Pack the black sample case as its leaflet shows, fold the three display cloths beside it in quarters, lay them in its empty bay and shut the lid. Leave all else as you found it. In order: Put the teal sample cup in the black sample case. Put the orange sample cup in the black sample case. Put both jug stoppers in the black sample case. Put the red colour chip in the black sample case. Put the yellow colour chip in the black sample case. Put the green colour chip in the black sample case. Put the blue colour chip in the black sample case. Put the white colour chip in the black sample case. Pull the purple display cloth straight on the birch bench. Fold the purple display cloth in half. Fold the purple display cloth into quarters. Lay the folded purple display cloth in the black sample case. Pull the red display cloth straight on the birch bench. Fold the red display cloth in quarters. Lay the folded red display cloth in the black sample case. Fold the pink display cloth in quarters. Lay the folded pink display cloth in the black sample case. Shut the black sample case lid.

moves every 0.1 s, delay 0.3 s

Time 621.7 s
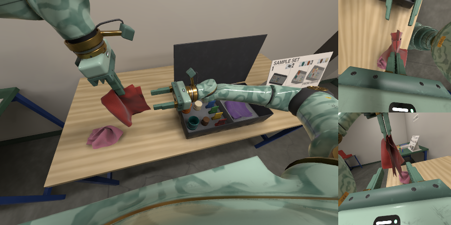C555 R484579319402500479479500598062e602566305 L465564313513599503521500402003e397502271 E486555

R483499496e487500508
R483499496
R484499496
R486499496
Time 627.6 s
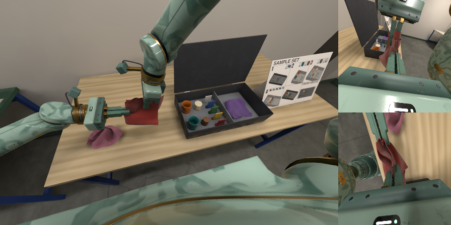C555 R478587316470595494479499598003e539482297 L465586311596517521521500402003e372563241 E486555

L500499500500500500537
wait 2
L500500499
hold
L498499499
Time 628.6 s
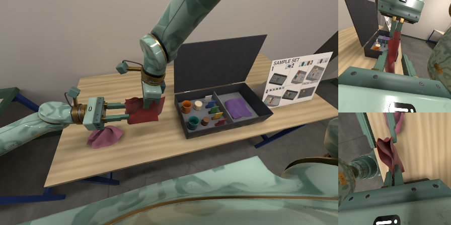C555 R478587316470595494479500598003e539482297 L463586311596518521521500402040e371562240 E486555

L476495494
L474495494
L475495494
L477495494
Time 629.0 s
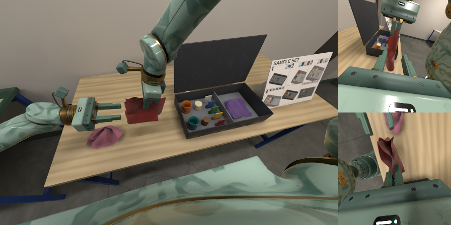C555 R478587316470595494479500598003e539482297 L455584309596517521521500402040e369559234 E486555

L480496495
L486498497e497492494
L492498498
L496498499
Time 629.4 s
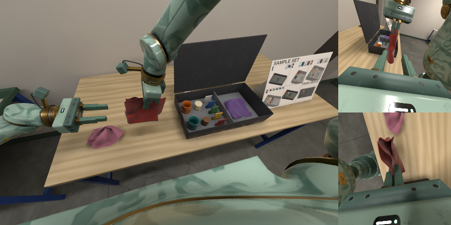C555 R478587316470595494479500598003e539482297 L444582307596518521521500402040e367556229 E486555

hold
hold
hold
hold
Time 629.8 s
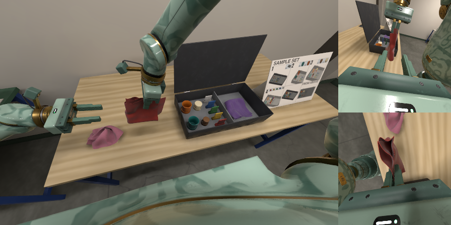C555 R478587316470595494479499598003e539482297 L442582306596517521521500402040e366554228 E486555

R504500501
R508500502
R514499504501499499500e514501506
R520499507e522502509
R527500509501500498500e530503511
R533500510e537505512
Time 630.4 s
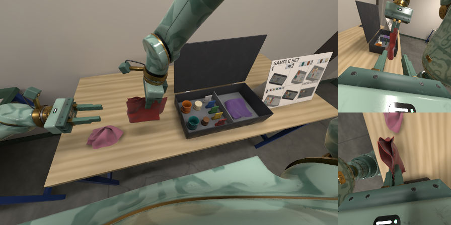C555 R481587317470595495479499598003e542482298 L442582306596517521521500402040e366555228 E486555

R538499512501500498500e543507511
R542500513501500497500e547510510
R543500514501500497500e548512507
R543500515501500497500e548514504
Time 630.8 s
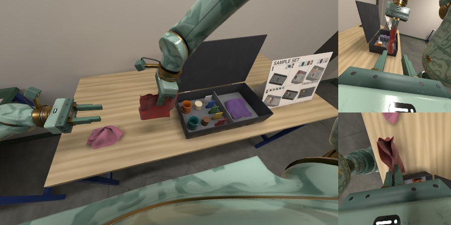C555 R495587322472596496479498598003e558484303 L442582306596517521521500402040e366555228 E486555

R543500515501500497500e547515501
R543500515502500497500e546518499
R542501515e545519496
R542501516502500498500e542520493
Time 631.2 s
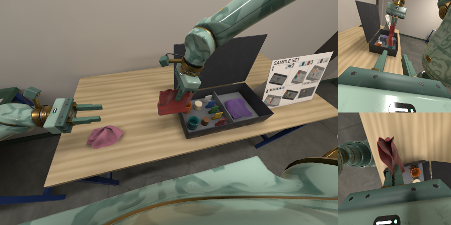C555 R513587328475597497479497598003e579490305 L442581306596517521521500402040e366554228 E486555

R542501518502500498500e539520491
R541501518e536521490
R540502518502500499500e534525490 L500500499
R541502518e533530489
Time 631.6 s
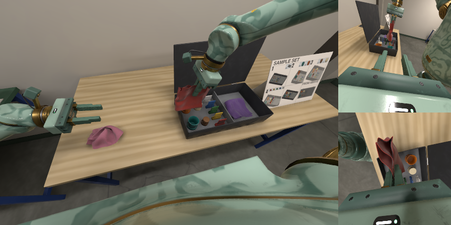C555 R531587335477597500479495598003e598499302 L442581306596517521521500402040e366554228 E486555

R541502519502500499500e531530487
R541502519502500499500e526530488
R540501519502500499500e522528488
R540502518502500499500e518526489
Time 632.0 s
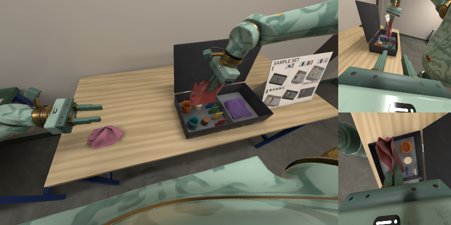C555 R549588343478597503479492597003e613511297 L442582306596517521521500402040e366554228 E486555

R540502518502500499500e515525490
R541501519502500499500e512521491
R541502518502500499500e509518493
R539502518502500499500e506513495
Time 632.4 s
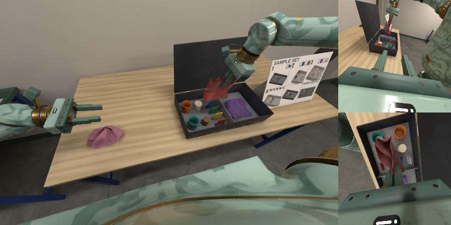C555 R566589352478597506479490597003e621523292 L442581306596517521521500402040e366554228 E486555

R537504517502500499500e503507497
R534505516502500499500
R530507514502500499500
R527509513502500499500
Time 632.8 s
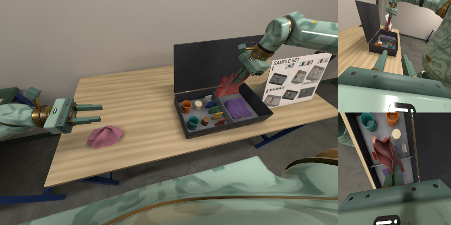C555 R584591359479597508479487597003e624529289 L442582306596517521521500402040e366554228 E486555

R523510512502500500500
R520512510502500500500
R518512509502500500500
R518513509502500500500
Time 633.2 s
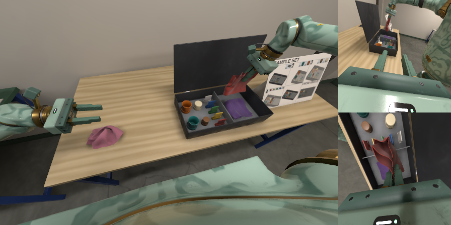C555 R595595365480597510479485597003e624530290 L442582306596517521521500402040e366554228 E486555

R518513509502500500500
R517513509502500500500
R515514507
R512515506502500500500
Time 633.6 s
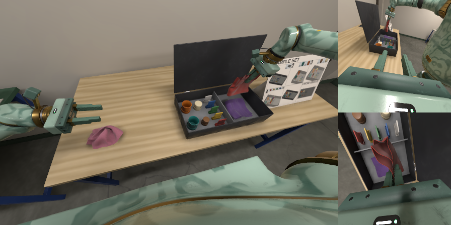C555 R603600369479597513479483596003e623532292 L442582306596517521521500402040e366554228 E486555

R510515505
R508515504
R505516503501500500500
R503516502
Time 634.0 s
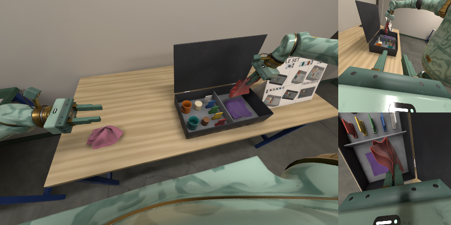C555 R609607372479597514479481596003e621535295 L442582306596518521521500402040e366554228 E486555

R502515501
R501514501501500500500
R500512501
R500509501501500500500
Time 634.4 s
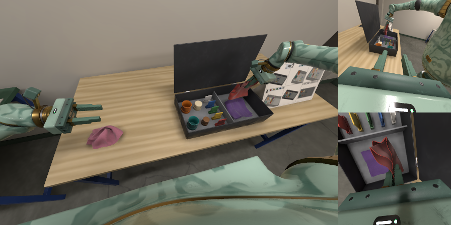C555 R611614373479597515479480596003e619538297 L442582306596518521521500402040e366554228 E486555

R500505500
R500503500
hold
hold
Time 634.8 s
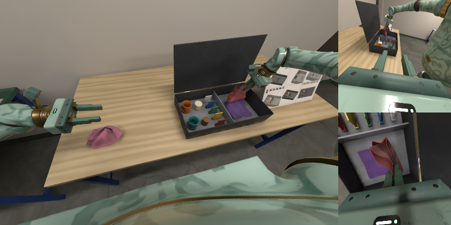C555 R611618374479596516479480596003e618540297 L442582306596517521521500402040e366554228 E486555

hold
hold
hold
R500501500
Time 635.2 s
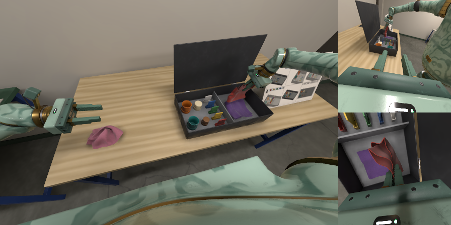C555 R611619374479596516479479596003e618540298 L442582306596517521521500402040e366554228 E486555

R500502502501500500500
R500504504502500501500
R499505504502501501500
R499507502502501500500
R500507500502500500500
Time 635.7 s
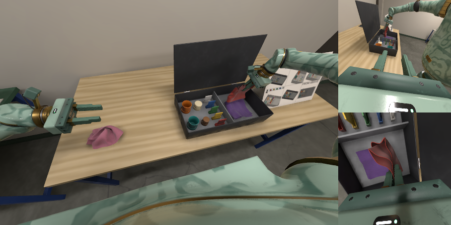C555 R611620375478596517479478595003e618541298 L442582306596517521521500402040e366554228 E486555

R501507495502500501500
R502506491
R503506488501500500500
R503507487501500500500
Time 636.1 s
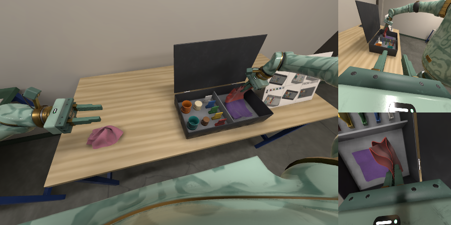C555 R611623375478596520480476595003e618542297 L442582306596517521521500402040e366554228 E486555

R503507487
R503507487
R503507487
R502508488
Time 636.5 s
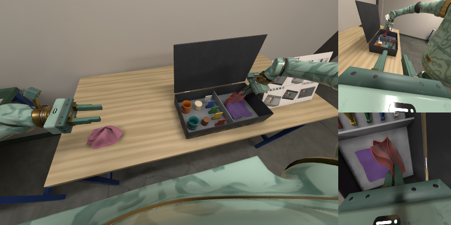C555 R612626370478595521480474595003e622543293 L442582306596517521521500402040e366554228 E486555

R502509488
R502509489
R502509489
R503509489
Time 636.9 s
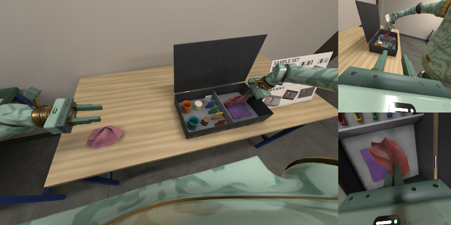C555 R613630365478595521480474595003e624543289 L442582306596517521521500402040e366554228 E486555

R502510489
R502510489
R502509490e502499497
R502509491
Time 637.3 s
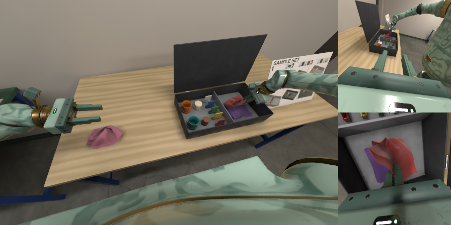C555 R614634360478595521480474595003e626544287 L442582306596517521521500402040e366554228 E486555

R502509492
R502510491499500500500
R502509493
R501508494
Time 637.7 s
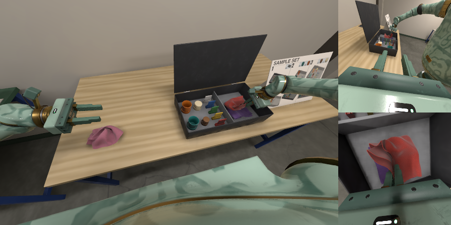C555 R615638356478595521480474595003e627544286 L442582306596517521521500402040e366554228 E486555

R501505496
R501502497
hold
R500500499
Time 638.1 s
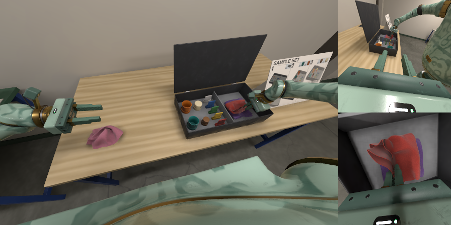C555 R615642354478595520480475595003e627545285 L442582306596517521521500402040e366554228 E486555

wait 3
R500499500499500500540
R500499500499500500540
R500500500499500500540
R500500499499500499524
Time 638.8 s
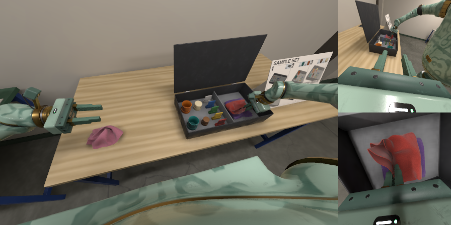C555 R615642353478595520480475595003e627545285 L442582306596517521521500402040e366554228 E486555

R500499498498500498500
R501498496497500498500
R501497493495500496500
R501496491494500495500
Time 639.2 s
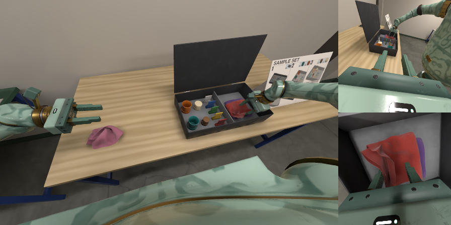C555 R615642353479596518480477595057e626545286 L442582306596517521521500402040e366554228 E486555

R502495491494500495500
R503494491495501494500
R502491492495501494500
R501488493496500495500
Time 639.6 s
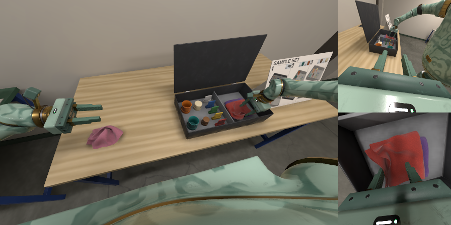C555 R616641350484598511479486597057e626544286 L442582306596517521521500402040e366554228 E486555

R501484494497500496500
R501481495497501496500
R500476496498500497500
R499471498498500497500
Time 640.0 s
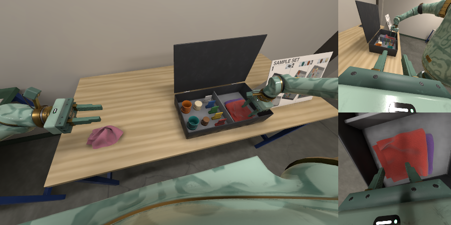C555 R616637347492600505479494597057e628541284 L442582306596517521521500402040e366554228 E486555

R499467498498500497500
R498464499498500498500
R498465499498500498500
R498470499
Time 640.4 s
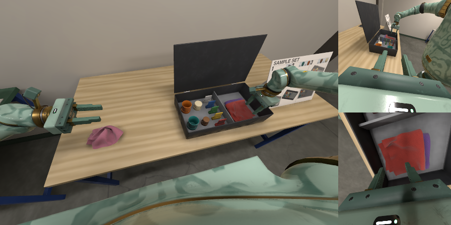C555 R616626346497600502479497598057e630539280 L442582306596517521521500402040e366554228 E486555

R498479500499500499500
R499487500
R500493500
hold
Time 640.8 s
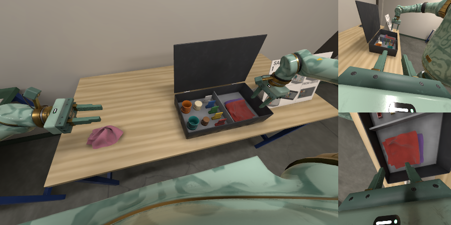C555 R616612345500600500479499598057e631538277 L442582306596517521521500402040e366555228 E486555

hold
hold
R497499499499500501484 L500501500500500501510
R493498498499500503500 L500502501499500503500
